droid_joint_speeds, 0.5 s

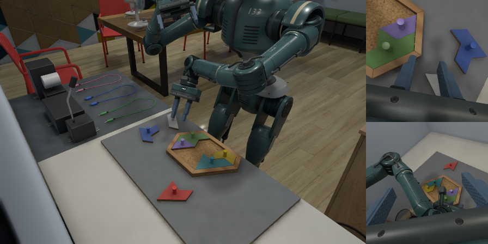R joints 50 34 -10 142 -99 87 31, 355 -79 409, 44 80 -41, 81 -55 -20, 110. L joints 77 5 -104 105 -137 99 123, 424 -11 87, 56 20 -80, 34 -94 0, 36. Torso joints 434. Base. Camera 953 653 653, -52 -63 -57, -76 65 -2

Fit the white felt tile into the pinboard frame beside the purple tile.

[0.00, 0.00, 0.00, 0.00, 0.00, 0.00, 0.00, 0.00, -0.07, -0.60, 0.09, -0.66, 0.40, 0.23, 0.53, 0.67, 0.000, 0.000, 0.000, 0.000]
